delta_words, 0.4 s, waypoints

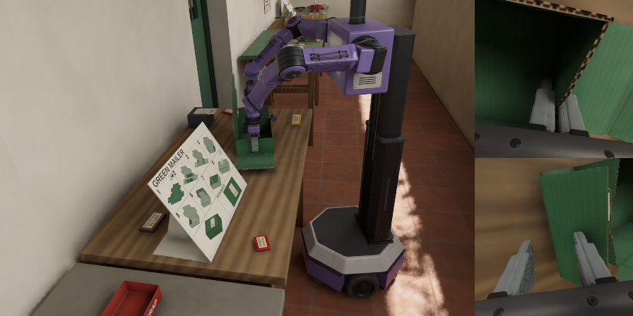R 28 707 1792, -2 82 -57, -3 -57 -82, 49. L 16 750 1452, 0 100 0, -3 0 -100, 7. Base. Camera 781, -4 48 88, 100 8 0

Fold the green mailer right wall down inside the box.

R left 4 up 20 near 73 tipaway 3 open 11 L right 1 down 5 away 1 tipaway 0 close 7 B500500500
